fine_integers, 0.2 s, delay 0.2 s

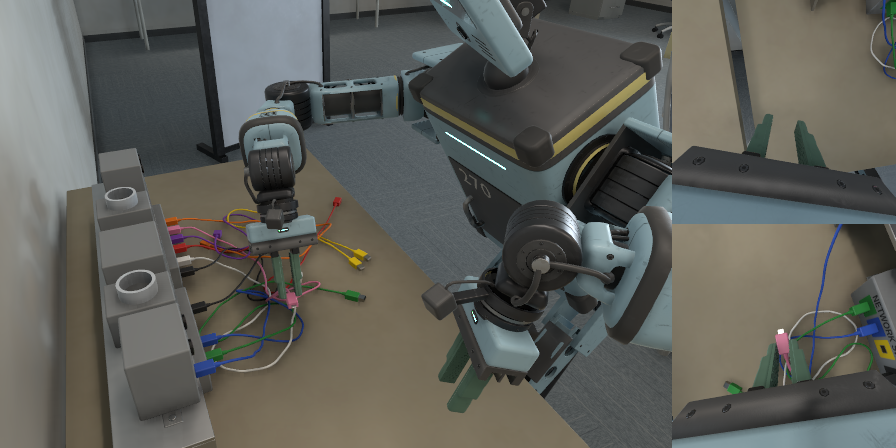R 527 4 108, 6 43 -90, 99 -12 0, 16. L 446 353 196, 27 -11 -96, -34 -94 1, 32. Base. Camera 739 675 680, -34 -77 -53, -91 41 0
52709,356,10844,-21017,-18553,-4847,1560,44598,35284,19642,30007,-5256,4475,3173,0,0,0

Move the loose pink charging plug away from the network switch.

47112,2355,8558,-15135,-22829,-3536,770,44583,35278,19628,30008,-5257,4477,3173,4,0,0
